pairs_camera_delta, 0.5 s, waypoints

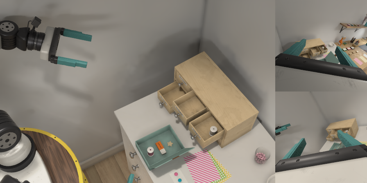R 36 279 1132, 21 -73 65, 92 36 11, 110. L -176 -139 1311, 97 18 15, -8 85 -52, 102. Camera 2350, -5 -53 -85

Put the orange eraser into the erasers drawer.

R: position x=+0 y=+0 z=+0 | L: position x=+64 y=+66 z=+64 rotation rx=+5.9 ry=-5.6 rz=+8.1 grip=-50
